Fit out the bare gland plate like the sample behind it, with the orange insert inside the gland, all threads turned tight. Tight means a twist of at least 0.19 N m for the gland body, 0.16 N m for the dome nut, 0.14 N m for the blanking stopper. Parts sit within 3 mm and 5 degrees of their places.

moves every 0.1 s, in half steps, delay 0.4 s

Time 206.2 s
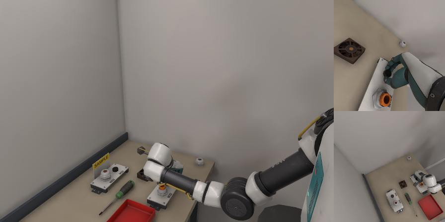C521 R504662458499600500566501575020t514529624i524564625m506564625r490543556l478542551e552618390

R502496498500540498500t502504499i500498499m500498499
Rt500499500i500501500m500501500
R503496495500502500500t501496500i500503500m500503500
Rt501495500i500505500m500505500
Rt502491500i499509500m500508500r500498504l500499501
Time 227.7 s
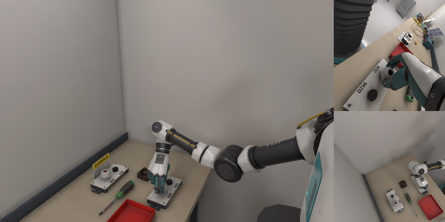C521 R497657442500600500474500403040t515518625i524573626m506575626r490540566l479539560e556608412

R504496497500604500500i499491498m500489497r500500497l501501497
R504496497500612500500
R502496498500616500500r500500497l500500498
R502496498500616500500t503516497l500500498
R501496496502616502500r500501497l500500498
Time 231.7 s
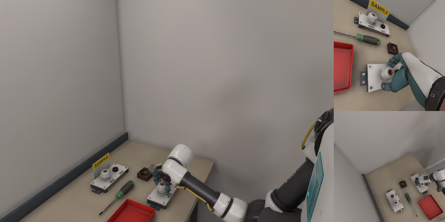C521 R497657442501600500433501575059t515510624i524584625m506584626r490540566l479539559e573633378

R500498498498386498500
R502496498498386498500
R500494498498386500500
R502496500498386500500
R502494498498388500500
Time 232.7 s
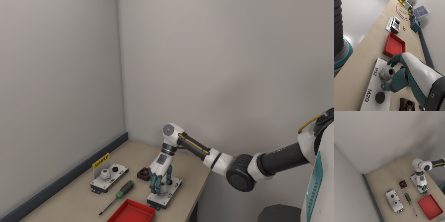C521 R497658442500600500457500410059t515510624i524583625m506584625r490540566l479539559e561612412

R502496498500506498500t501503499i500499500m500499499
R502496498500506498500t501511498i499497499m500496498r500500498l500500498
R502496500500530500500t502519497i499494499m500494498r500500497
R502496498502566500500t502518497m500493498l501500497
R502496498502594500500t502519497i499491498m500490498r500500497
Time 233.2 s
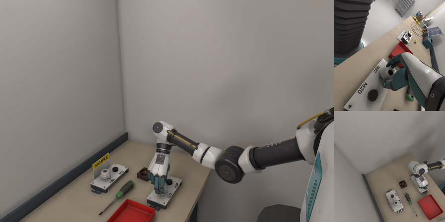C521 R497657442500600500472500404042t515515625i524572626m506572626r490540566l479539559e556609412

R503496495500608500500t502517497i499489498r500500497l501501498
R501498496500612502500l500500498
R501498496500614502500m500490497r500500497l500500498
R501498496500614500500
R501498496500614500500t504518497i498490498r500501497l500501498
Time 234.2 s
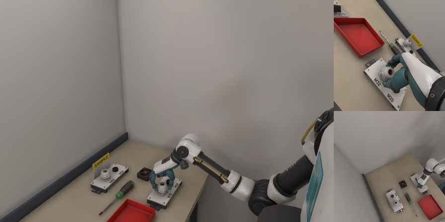C521 R497657443500600499404500528038t515519625i524572626m506572625r490541558l479540553e580632391

R499498496502612498500t502518496r500501499
R499498496502614498500
R499498496502616498500
R499498496500616498500
R499498496500616498500
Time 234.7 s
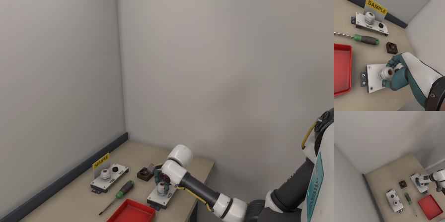C521 R497658442499600499471501596038t516519625i524572626m506572625r490542557l478541551e566631373

R499496496500614498500
R500496498500614498500
R500496498500592498500t501510499i499495499m500495499
R500496498500552498500t501501500i500499500m500499500
Rt501498500i500502500m500502500
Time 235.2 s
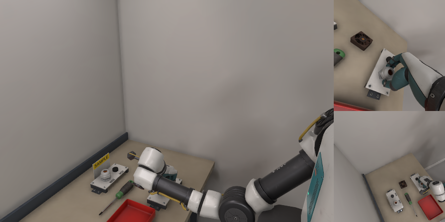C521 R497658442499600500565501576038t515519625i524572626m506572625r490542556l478541551e548618379

Rt501497500i500504500m500504500
R501496496500498500500t501492500i500511500m500509500r500499502l500499501
Rt501490500i500511500m500511500r500499504l500499503
Rt500495500i500507500m500507500l501498506
Rr500499506
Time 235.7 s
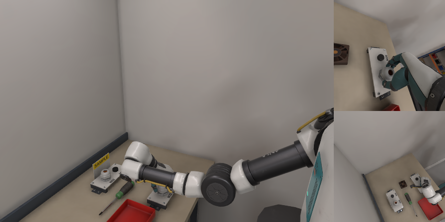C521 R497658442500600500590500543043t514516625i524574626m506574626r490542556l478541551e540608386

R502496498500476500500t500502500r500499505l500500503
R500498498500434500500r500499504l500500503
R501498496500402500500r500500502l500500502
R501496496500388500500r500500502
R501496496500386500500l501500501
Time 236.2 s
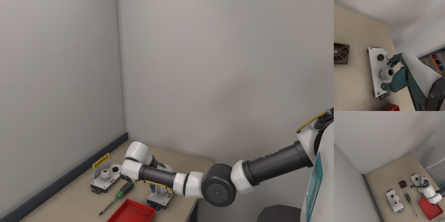C521 R497657442500600500588500548060t515509625i524584626m506584626r490540563l479539557e541610385

R502496498502386500500
R502496498502388500500l500500501
R502496500502388500500
R502498500500386500500
R500498498500386500500
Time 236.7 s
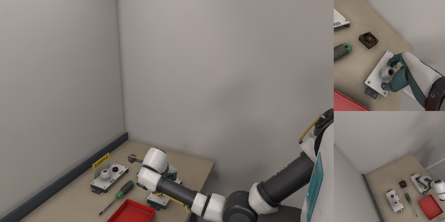C521 R497658442500600499514501599059t515510625i524584626m506584626r490540566l479539559e558626373

R500496498500386502500
R499496496500386502500
R501498496498386500500
R499498496498386498500
R500496498498388498500
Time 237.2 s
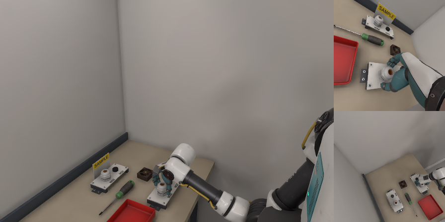C521 R497658442500600500425500566059t515510625i524584626m506584626r490540566l478539560e575633380

R500496498498386500500
R502496500498384500500
R500496500498386498500
R500494498498388498500
R499494496498392500500
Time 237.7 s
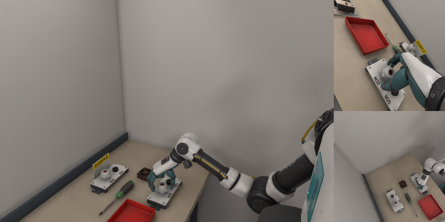C521 R497658442500600501404501473059t515510625i524584626m506584626r490540566l478539560e579627403

R501494496498410500500t500509500i500492500m500490500
R501494496498450500500t500511500i500489500m500488500
Rt500511500i500489500m500487500
R506496497502502500500t500498500i500493500m500494500
R504496497502504500500t500501499i499497499m500499499
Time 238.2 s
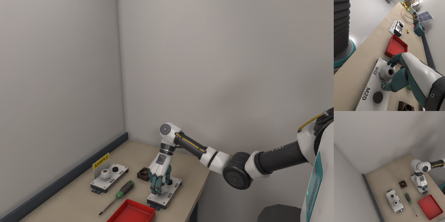C521 R497658442500600500463500407056t515512625i524582626m506582626r490540566l478539560e559611412

R502496498500506498500t501509498i499495498m500497498r500500498l501500499
R502496500500520500500t501515497i499493498m500494497r500500497l501500497
R500496500500556500500t501511498m500495498
R502496500502590500500t501511498i499493499m500494498r500500497l501500497
R502496498500608500500t501512498i498492498m500493498r500500497
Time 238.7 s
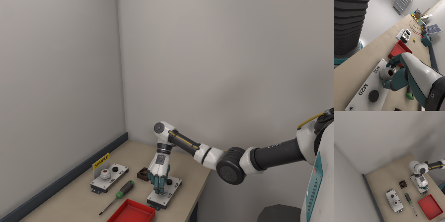C521 R497658442500600500468500405040t515517624i524573625m506572625r490540566l479539560e557610412

R502496498500614502500t501514498i498491499m500492498r500500497l500500498
R500496498500614502500r500500497l500500498
R500496498502614500500l500500498
R500496498502614500500i499490498r500501497l500501498
R502496498502614500500l500501498
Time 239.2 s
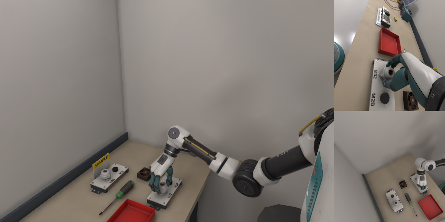C521 R497658442501600500413500450038t515520624i524573625m506572625r490540561l479539555e576623407

R502498498502612500500
R502498498502614500500r499501499l500501499
R502498498502614500500
R502496498502614498500
R502496498500612498500t501514497r500501499l500501499
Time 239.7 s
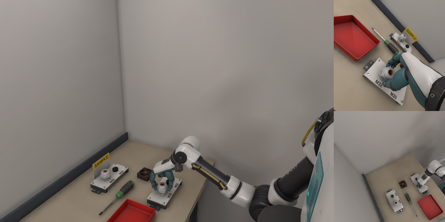C521 R497658442500600499411500545038t515519624i525573626m507572625r490541557l479540552e578633386

R502498498500614498500
R501498496502614498500i498491498r500502499
R501496496502614498500t501510499i498494499m499495499
R501496496500614500500t501511498i498493498m499494498
R501496496500612500500t501513498i498491498m500493498
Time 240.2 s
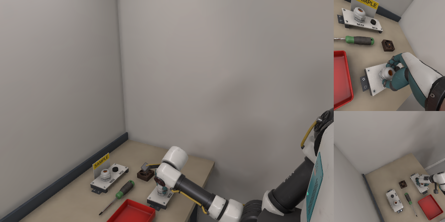C521 R497658443499600499488501599038t515519624i525572625m507571625r490542556l478542551e563629373

R501496496500612500500t501514497m500492497
R501496496500598500500t500509499i499494499m500495499
R501496496500558500500t500502500i500499500m500499500
Rt500498500i500502500m500502500
Rt500496500i500504500m500504500
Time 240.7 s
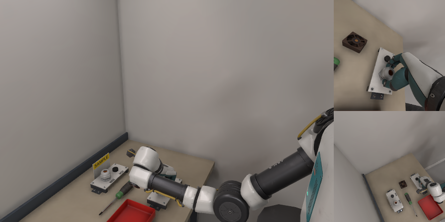C521 R497658443500600500576500565038t515519624i524573625m506571625r490543556l478542551e545614382

Rt500493500i500506500m500508500r500499501l500500501
Rt500491500i499510500m500510500r500497503l500498504
Rt500494500r500498506l500499503
Rt500498500i499503500r500500505l501498505
R502496500r500500503l500500503
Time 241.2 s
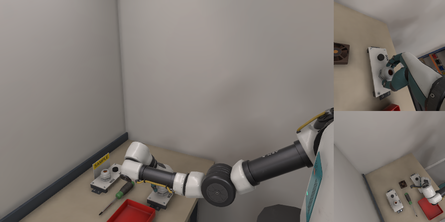C521 R497658442500600500590500543047t515515624i524577625m506576625r490543556l478542551e540608386

R502496498500488500500i500499500r500500502l500500502
R502496498500448500500r500500502l500500502
R501498496500410500500r500500502
R501496496500392500500r500500502
R501496496502388500500r500500502l501500501
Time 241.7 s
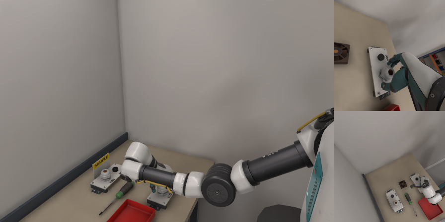C521 R497658442500600500589500546059t515510624i523584626m506584625r490541562l478540557e541609386

R502496498502386500500
R502498498502388500500r500499501
R502496500500388500500l500499501
R502496500500388500500
R500496498500386500500
